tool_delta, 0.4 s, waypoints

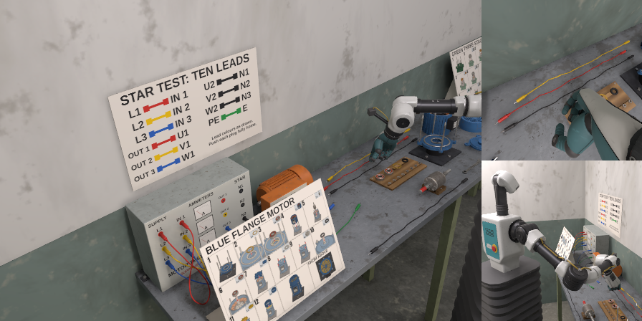R 407 909 1406, -49 81 -32, 18 45 87, 10, tips 18 29 106, 17 65 108, 7 43 74, -10 40 66, -22 39 60. Base. Camera 1004, -5 52 85, 100 9 0

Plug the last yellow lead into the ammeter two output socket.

R548526535494485451501t500500500i500500499m500500500l500500500 B500500500
